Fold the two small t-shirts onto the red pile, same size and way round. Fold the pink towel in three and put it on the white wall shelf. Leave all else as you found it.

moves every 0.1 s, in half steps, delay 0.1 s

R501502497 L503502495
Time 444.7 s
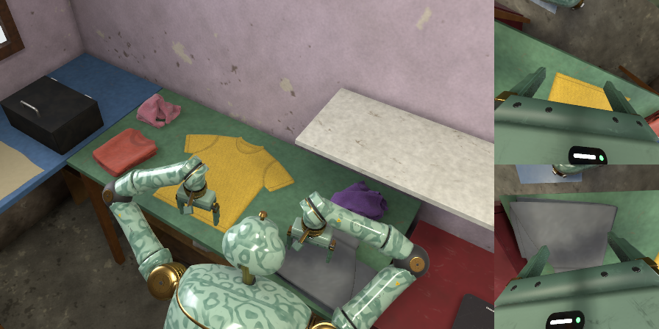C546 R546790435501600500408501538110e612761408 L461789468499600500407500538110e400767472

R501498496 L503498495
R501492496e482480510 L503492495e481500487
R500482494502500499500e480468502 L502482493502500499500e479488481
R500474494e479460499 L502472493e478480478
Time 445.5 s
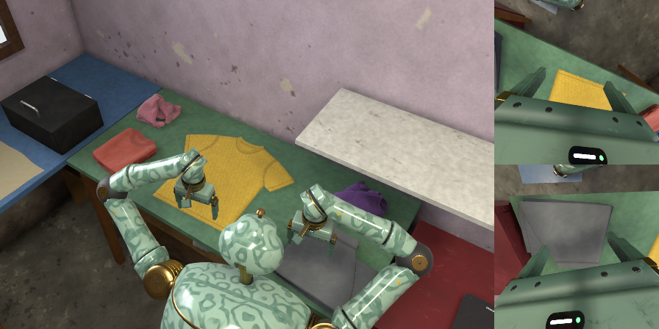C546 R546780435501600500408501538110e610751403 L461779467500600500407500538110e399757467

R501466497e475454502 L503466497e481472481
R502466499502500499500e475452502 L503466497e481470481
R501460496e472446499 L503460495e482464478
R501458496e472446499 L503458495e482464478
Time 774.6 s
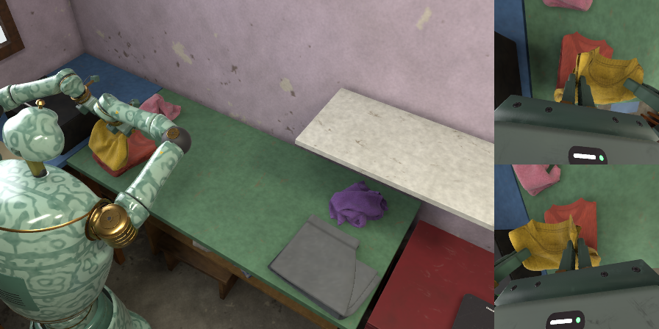C546 R386784563503591540579522443007e445736501 L362785582535593513570483431007e274746556

R515530514495500504500 L515530514497500505500
R513532515495500504500 L513532515497500503500
R513532515495500504500 L513530515495500504500
R513530515496500506500 L513530515495500504500
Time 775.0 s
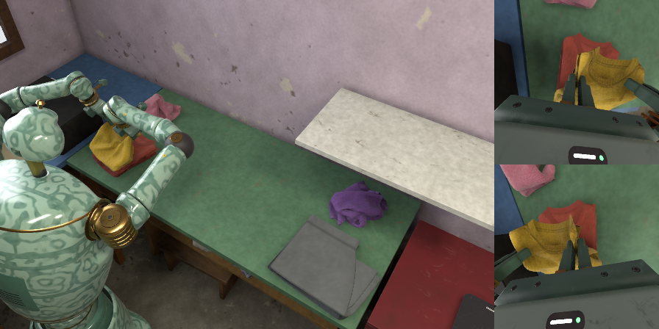C546 R389791567500593537578523442007e446742502 L365792585532594510571483431007e279749557

R515530514496500506500 L513530515495500504500
R515530514495502504500 L513530515496500506500
R513530515493502504500 L514530517496500506500
R513532515494500506500 L516530516494500506500
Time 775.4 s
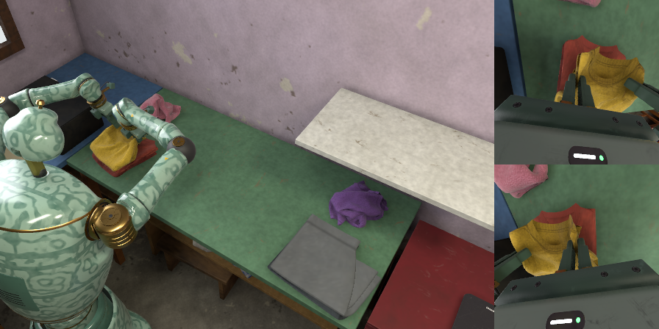C546 R392798571497594533577524441007e447747502 L368799589528596506572483432007e285751559

R513530515494500506500 L515530514494500506500
R513526513496500506500 L513526513495500504500
R509522510495500504500 L508522512497500503500
R509516508497500503500 L507516508497500503500
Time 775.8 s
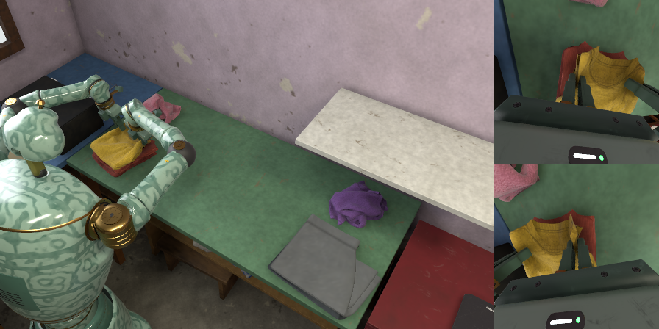C546 R395805574492596528576524440007e447753503 L371806592524597501572483433007e293754559

R506512504499500503500 L506510504
R503506501 L503504501
L500500500
hold
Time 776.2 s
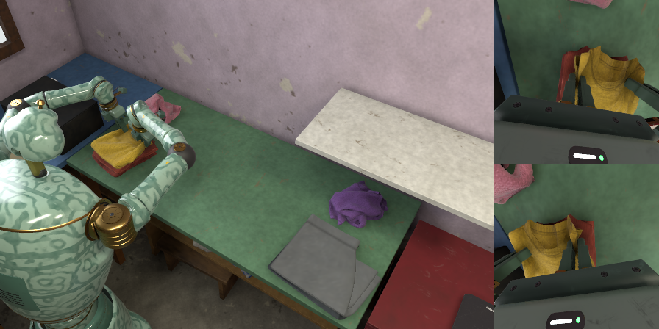C546 R396808575490596527576524439007e446755503 L372809594522597499572483433007e296755559

hold
R505498496500500500512 L495498504500500500512
R510494491500500500528 L490494508500500500528
R517492486 L485492513
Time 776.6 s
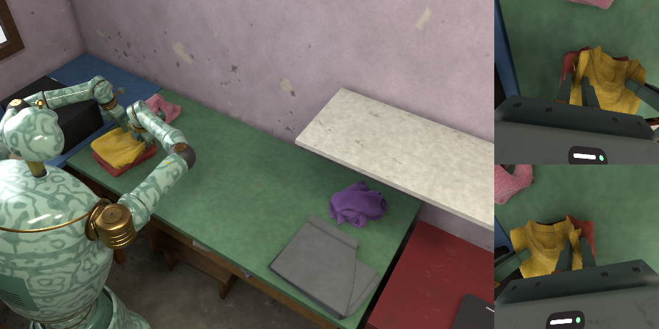C546 R397808575490596527576524439031e447755503 L371809595522597499572483433032e296755559

R519490481 L480490517
R519488481 L478486516
R517484482 L482484514
R512480486 L486480509
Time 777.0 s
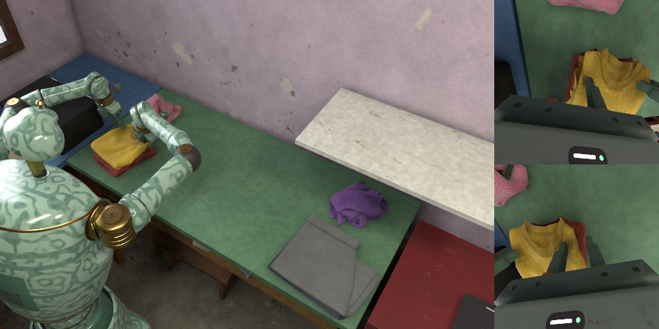C546 R401806571490596527576524439035e451753500 L367807598522597499572483433035e294753559

R509476489 L489476504
R508472491 L490472501
R506470492 L492470501
R503468491 L494468500
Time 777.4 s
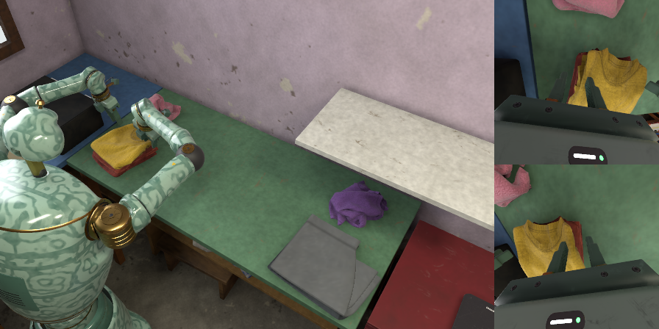C546 R403800569491596527575524439035e454750498 L365801599522597499573483433035e293751559

R501468491 L496468499
R501470491 L495470497
R503470491497500499500 L495472497499500503500
R503474489496500499500 L497474497
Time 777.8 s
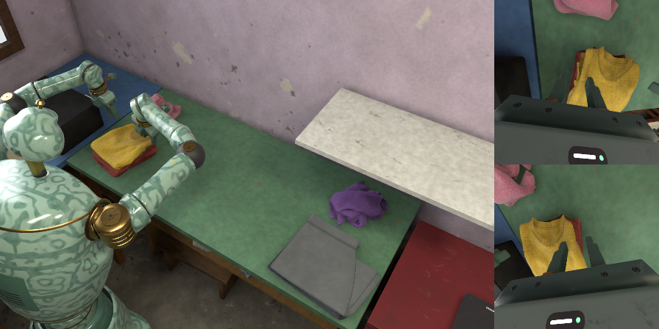C546 R404794567491596526576524439035e455747497 L364795600522598499573483433035e292747559

R500476487494500500500 L498474494499500504500
R499476484494500500500 L496474495499500504500
R498476482494500500500 L496476493497500505500
R498476482493502498500 L495476491497500505500
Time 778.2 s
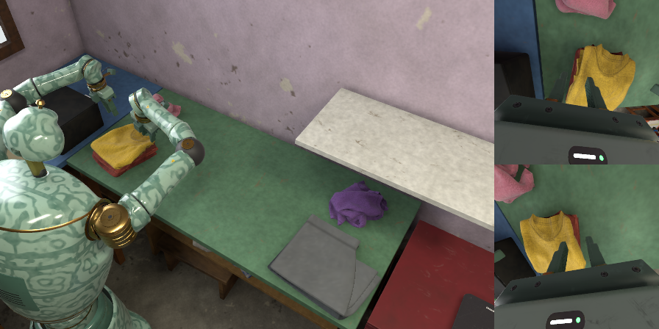C546 R404789564491597522576521438035e455743496 L363790599519598498573484434035e293743558

R498478480493502498500 L494476489500500506500
R497480478494500500500 L494476487500500506500
R496478476494500500500 L493478485497500505500
R496478474493500498500 L493480485497498505500
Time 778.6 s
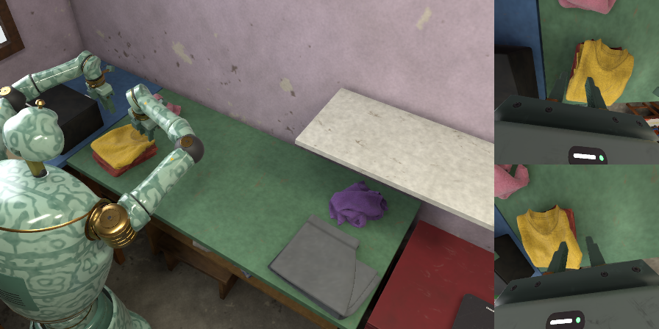C546 R404784560492598517575518437035e455739496 L362785597515599497574487434035e294739558

R493480473493500498500 L493480485497498505500
R493482473494500500500 L493478483499500504500
R493482473494500500500 L493478483499500504500
R490482470491500499500 L491480484497500505500
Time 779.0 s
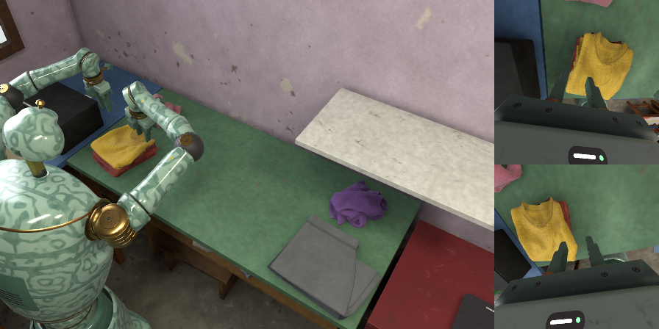C546 R403780554493599513575514436035e455735494 L360780593511599496575489434035e294736557

R490482470491500499500 L490482482497500505500
R491484471494500500500 L492484482499500504500
R492488475496500499500 L493486485499500504500
R494492481 L494490487
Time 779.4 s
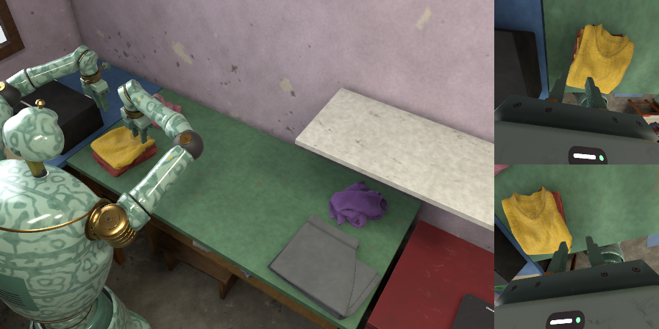C546 R401776548493600507576510435035e455732493 L359776590508600495575491435035e293733556

R496494487497500499500 L497494490499500503500
R498496492
R499498496498500501500 L499496498
R499498498
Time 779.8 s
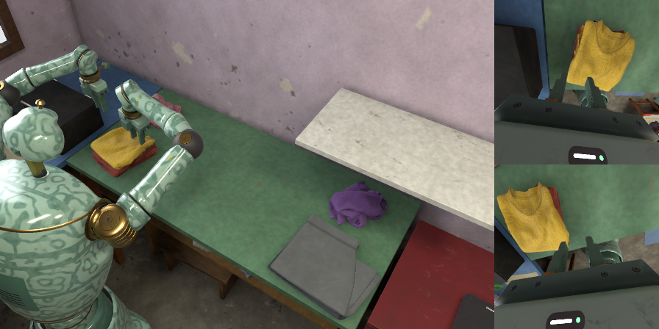C546 R400775546494600506576508435035e455731493 L358775589506600494575492435035e293732556

hold
R500500500502502499500
R509504503504502494500 L501498496501498496500
R521510508507504489500 L502494493501496491500
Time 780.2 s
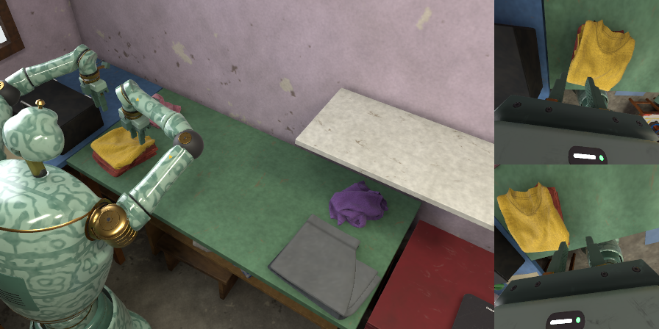C546 R400776546494600506575508434035e455731493 L358775589507600494575491435035e293731556

R532516513512506484500 L499492492505494488500
R539522517516508478503 L501490491505492484500
R544524519518510477500 L501490489505492482500
R546524519518510477500 L501490489505490482500
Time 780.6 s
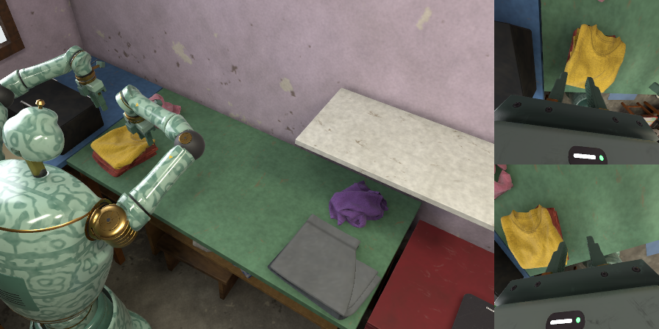C546 R408780549509598516573505431038e456731492 L358774587517598498577485438035e287734556

R544524519517508475500 L503490489505490482500
R543522517517508475500 L503488489505492482500
R543522517517510475500 L501488491505492482500
R544522519517510475503 L501488491505492482500
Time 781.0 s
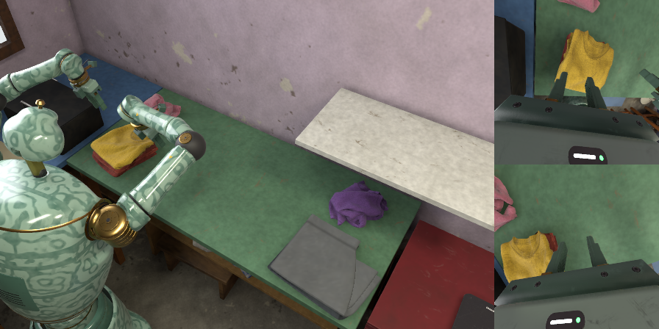C546 R418785554527592527568502427038e457731491 L359771585531595504579476443035e279738555

R543520517517508475500 L501488489503490484500
R543520517517508475500 L501490489503490484500
R543520517518510477500 L501488489505492482500
R543520516516510478500 L499488492505492482500
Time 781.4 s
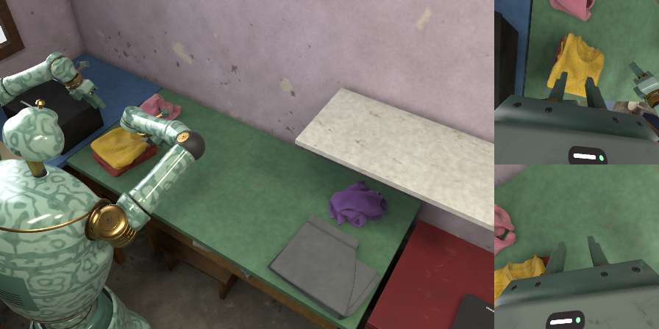C546 R428791558546581537562500422041e457731491 L359769583543590510579468448035e272741554

R543520516515508476500e487498511 L501488491505492482500
R543520516517508475503e483494512 L501488489505492482500
R538518515516508478500e480498515 L499490492505492484500
R532514513513508483500 L499490492504492486500
